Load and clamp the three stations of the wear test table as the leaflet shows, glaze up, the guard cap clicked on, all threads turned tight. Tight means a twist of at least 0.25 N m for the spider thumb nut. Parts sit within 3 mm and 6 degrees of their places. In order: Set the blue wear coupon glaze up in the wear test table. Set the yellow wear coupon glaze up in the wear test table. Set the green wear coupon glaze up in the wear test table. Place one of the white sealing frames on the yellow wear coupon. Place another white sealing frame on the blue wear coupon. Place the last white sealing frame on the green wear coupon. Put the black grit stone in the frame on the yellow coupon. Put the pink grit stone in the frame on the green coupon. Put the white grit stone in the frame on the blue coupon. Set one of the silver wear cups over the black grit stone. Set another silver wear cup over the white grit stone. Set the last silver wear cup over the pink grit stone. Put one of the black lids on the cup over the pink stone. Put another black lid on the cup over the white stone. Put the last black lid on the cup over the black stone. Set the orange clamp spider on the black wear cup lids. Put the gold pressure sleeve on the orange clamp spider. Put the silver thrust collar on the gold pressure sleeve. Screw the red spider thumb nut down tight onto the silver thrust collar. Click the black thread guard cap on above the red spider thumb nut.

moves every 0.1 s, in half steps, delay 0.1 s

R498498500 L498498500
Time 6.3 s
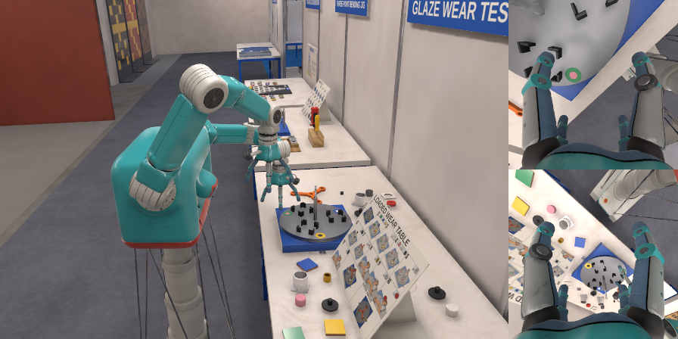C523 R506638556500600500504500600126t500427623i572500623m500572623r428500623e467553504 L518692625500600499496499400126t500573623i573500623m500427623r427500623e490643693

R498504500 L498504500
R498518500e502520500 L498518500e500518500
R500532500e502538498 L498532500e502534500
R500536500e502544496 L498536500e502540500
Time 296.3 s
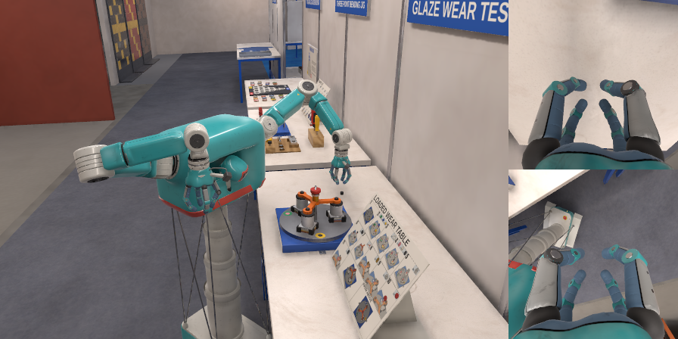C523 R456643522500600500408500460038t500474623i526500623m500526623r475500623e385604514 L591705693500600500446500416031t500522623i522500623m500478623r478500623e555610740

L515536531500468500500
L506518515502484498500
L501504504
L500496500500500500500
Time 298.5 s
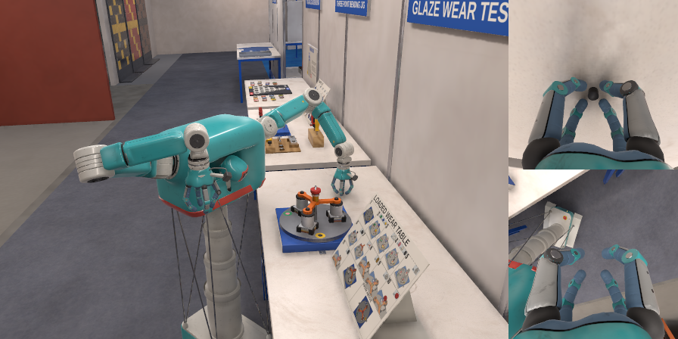C523 R456643522500600500408500460038t500474623i526500623m500526623r475500623e385604514 L595723701500600500470500405027t500520623i520500623m500479623r480500623e559619739

Lt500493497i490500496m500510496r510500496
Lt500486493i481500490m500519490r520500490
Lt500481489i473500483m500527483r527500483
Lt500483490i476500484m500524484r524500483
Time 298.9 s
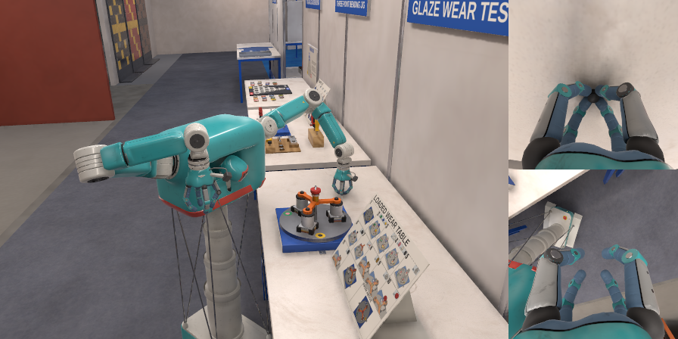C523 R456643522500600500408500460038t500474623i526500623m500526623r475500623e385604514 L595724701500600500470500405011t500513621i512500620m500488620r488500620e560620739

Lm500522485
Lr523500484
L500498500t500485490
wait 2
L497470495
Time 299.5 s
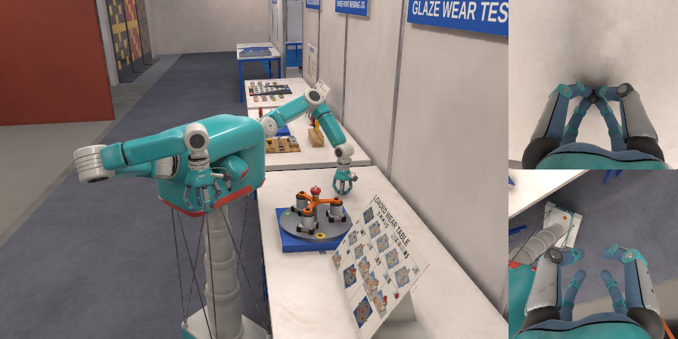C523 R456643522500600500408500460038t500474623i526500623m500526623r475500623e385604514 L595724701500600500470500405009t500512620i511500620m500489620r489500620e560620739

L490442484
L480420466
L471410447
L464410434
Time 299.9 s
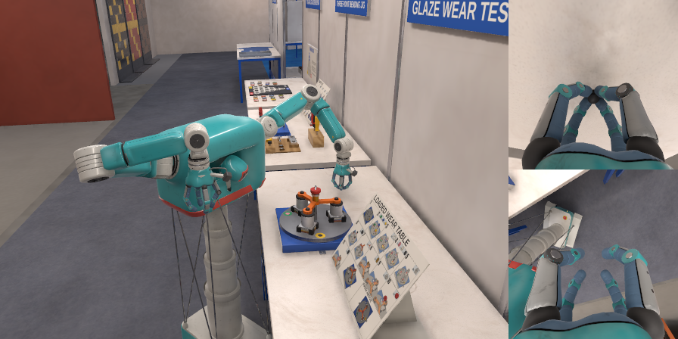C523 R456643522500600500408500460038t500474623i526500623m500526623r475500623e385604514 L593714697500600500470500405009t500512620i511500620m500489620r489500620e557614739

L461412427500500500500
L457416421
L454420416
L453426412
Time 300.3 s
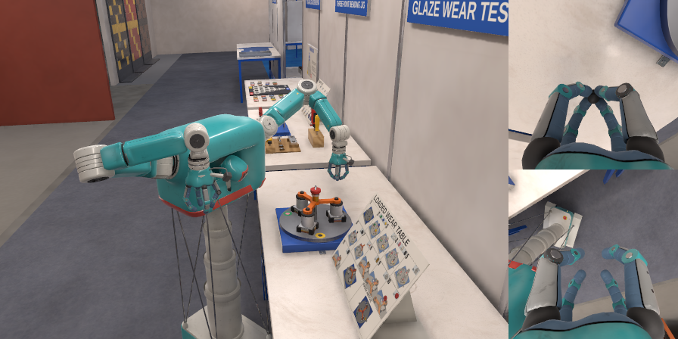C523 R456643522500600500408500460038t500474623i526500623m500526623r475500623e385604514 L585695681500600500470500405009t500512620i511500620m500489620r489500620e555609739

L453430410500500500500e542526468
L450436407
L449442403
L446450399
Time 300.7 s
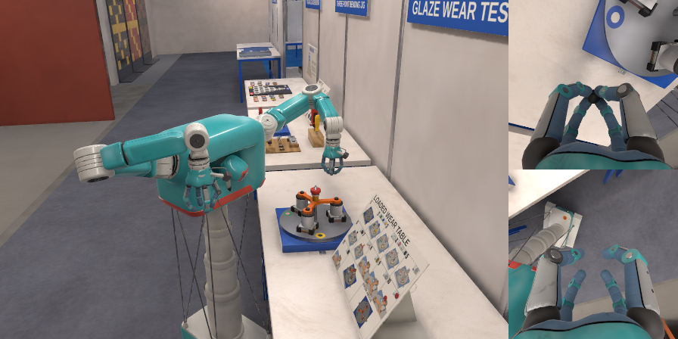C523 R456643522500600500408500460038t500474623i526500623m500526623r475500623e385603514 L574680662500600500470500405009t500512620i511500620m500489620r489500620e564614732

L446456397
L445466396
L443476396
L448486405e530514378
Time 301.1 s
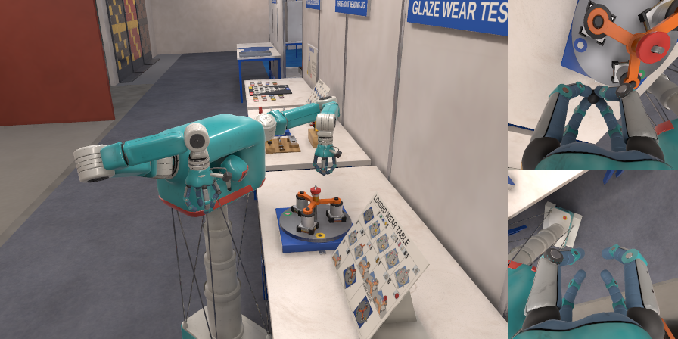C523 R456643522500600500408500460038t500474623i526500623m500526623r475500623e385603514 L562671639500600501470500405009t500512620i511500620m500489620r489500620e578623710

L455496418498500498500
L465504438
L474508459
L487506478
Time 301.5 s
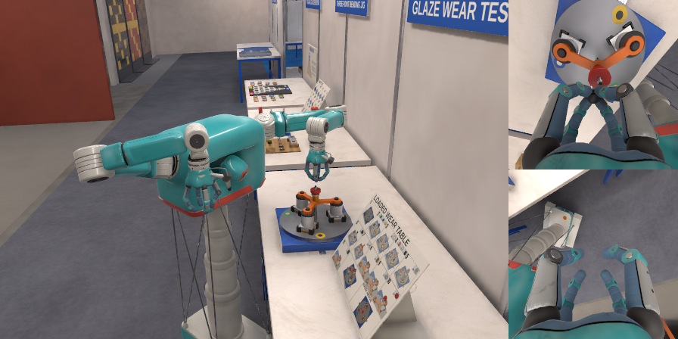C523 R456643522500600500408500460038t500474623i526500623m500526623r475500623e385603514 L552670621500600500470500405009t500512620i511500620m500489620r489500620e582626687

hold
hold
hold
hold
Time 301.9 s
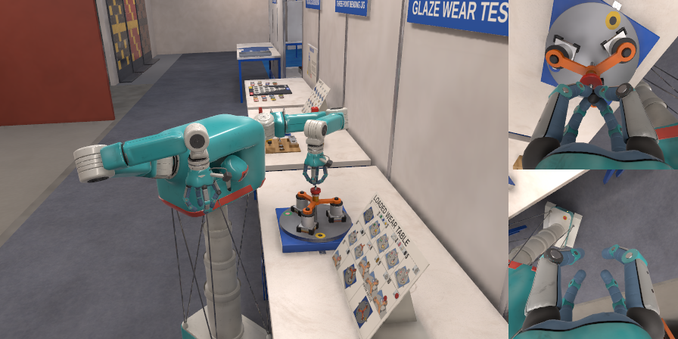C523 R456643522500600500408500460038t500474623i526500623m500526623r475500623e385603514 L551671618500600500470500405009t500512620i511500620m500489620r489500620e582627683

hold
hold
hold
L501500506
L504504509
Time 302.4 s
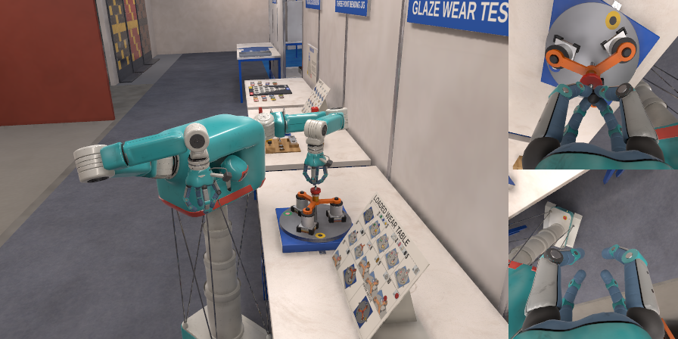C523 R456643522500600500408500460038t500474623i526500623m500526623r475500623e385603514 L551671619500600500470500405009t500512620i511500620m500489620r489500620e582627683

L504506507
L501506506
L498506502
L498508502
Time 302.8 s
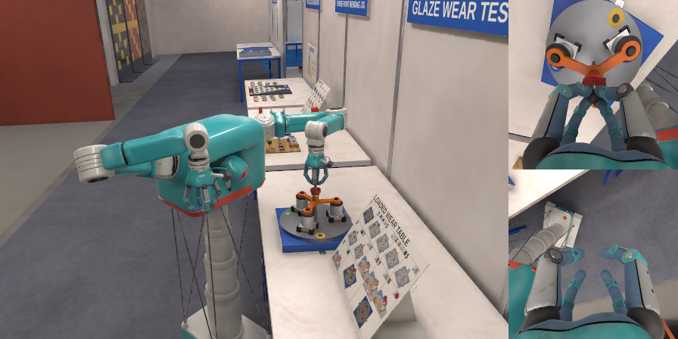C523 R456643522500600500408500460038t500474623i526500623m500526623r475500623e385603514 L552673620500600500470500405009t500512620i511500620m500489620r489500620e582627685

L498508500
L500508500
L500506502
L498504502
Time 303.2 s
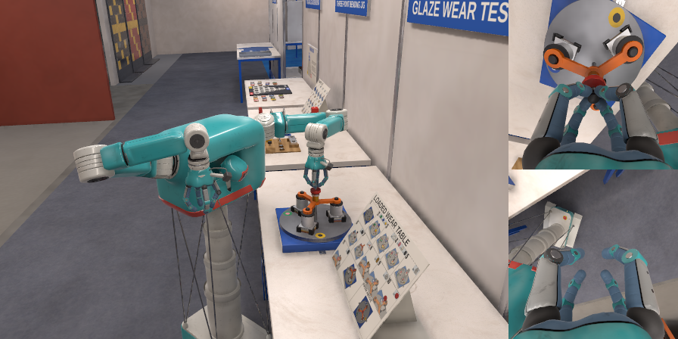C523 R456643522500600500408500460038t500474623i526500623m500526623r475500623e385603514 L552675620500600500470500405009t500512620i511500620m500489620r489500620e582629685

L498506502
L498508502
L498508502
L498512502
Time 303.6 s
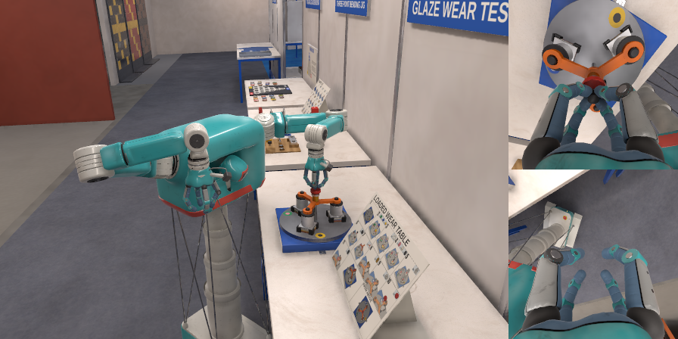C523 R456643522500600500408500460038t500474623i526500623m500526623r475500623e385603514 L552676620500600500470500405009t500512620i511500620m500489620r489500620e582629686

Lm500521486
hold
L500504502
L500498502
L498494502
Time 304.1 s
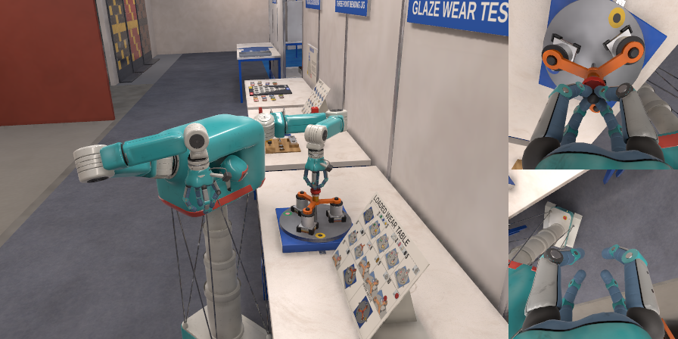C523 R456643522500600500408500460038t500474623i526500623m500526623r475500623e385603514 L552676620500600500470500405009t500512620i511500620m500489620r489500620e582629685

L498492502
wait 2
Lt500488493i482500489m500517490r518500489
Lt500496498i493500497m500506497r507500497
Lt500501500i501500500m500499500r499500500
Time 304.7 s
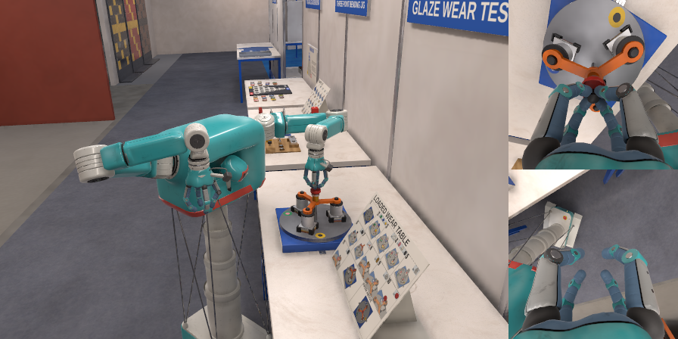C523 R456643522500600500408500460038t500474623i526500623m500526623r475500623e385603514 L552676620500600500470500405010t500512620i512500620m500489620r489500620e582629685

Lt500502500i502500500m500498500r498500500
hold
hold
L500492502
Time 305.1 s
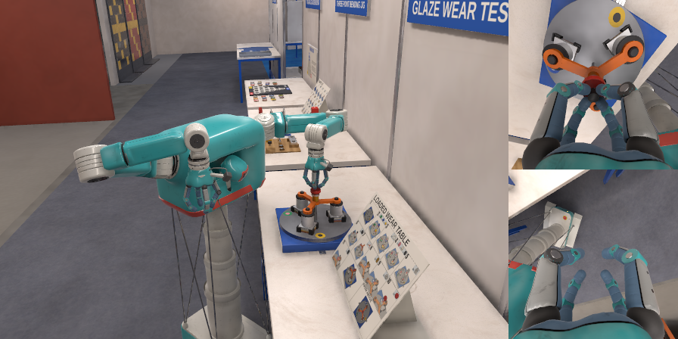C523 R456643522500600500408500460038t500474623i526500623m500526623r475500623e385603514 L552675620500600500470500405015t500515621i514500621m500487620r486500621e582629685

L500472502
L501448504t500502499i502500500m500497500r497500500
L509428514t500514501i514500502m500485502r485500502
L519418529t500517502i518500502m500482502r482500502
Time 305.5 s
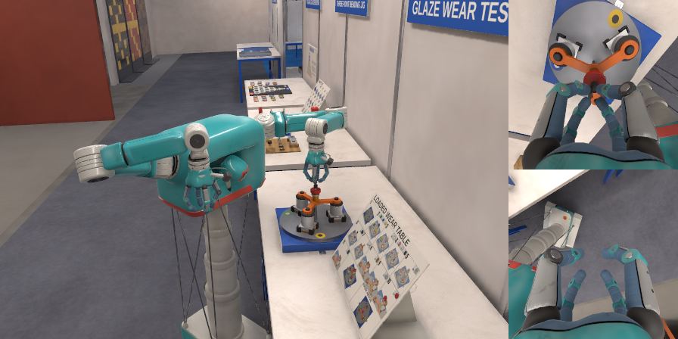C523 R456643522500600500408500460038t500474623i526500623m500526623r475500623e385603514 L552668621500600500470500405018t500516620i515500621m500485620r485500621e582626686

L525424539t500514502i516500502m500484502r485500502
L528436543t500508501r491500501
L527454537m500495501
L521468530r497500500
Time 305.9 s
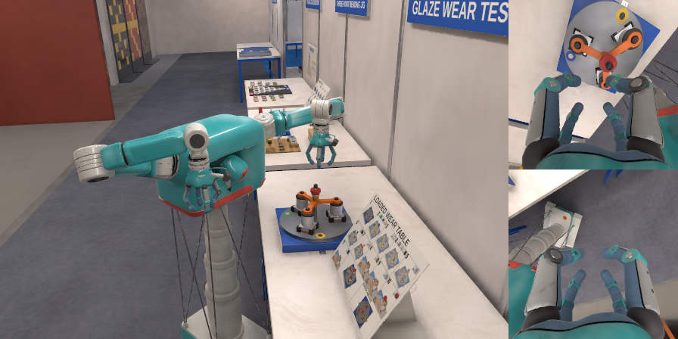C523 R456643522500600500408500460038t500474623i526500623m500526623r475500623e385603514 L558653628500600499470500405051t500533623i532500623m500468623r468500623e581618694

L510484518
Li501500500m500499500
hold
hold
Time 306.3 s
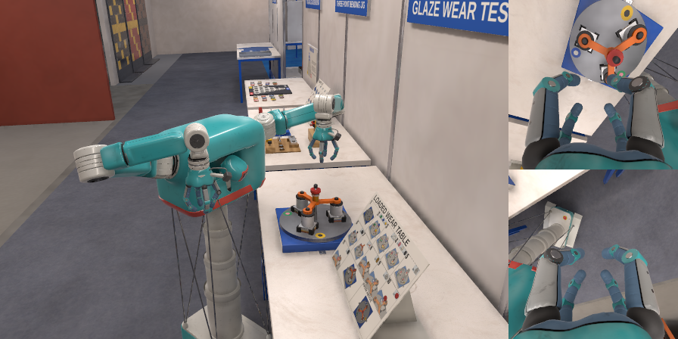C523 R456643522500600500408500460038t500474623i526500623m500526623r475500623e385603514 L560650632500600500470500405054t500534623i533500623m500466623r466500623e580616699

hold
hold
hold
hold
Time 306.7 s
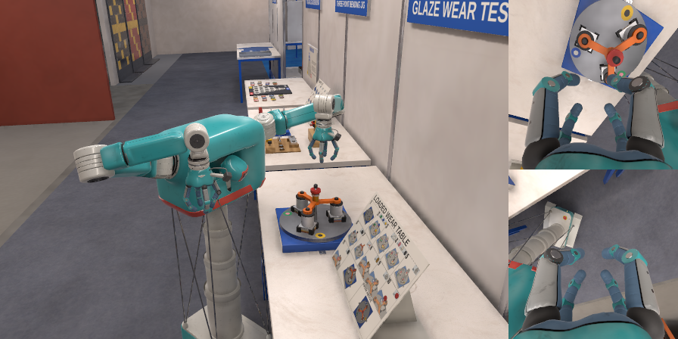C523 R456643522500600500408500460038t500474623i526500623m500526623r475500623e385603514 L560650631500600500470500405055t500534623i534500623m500466623r466500623e580616699

hold
hold
hold
hold
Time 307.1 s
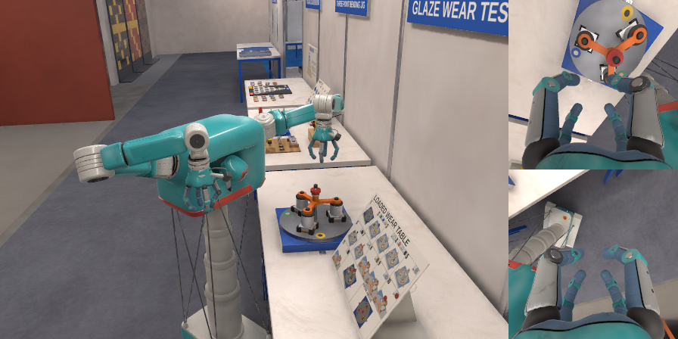C523 R456643522500600500408500460038t500474623i526500623m500526623r475500623e385603514 L560650631500600500470500405055t500534623i534500623m500466623r466500623e580616699

done
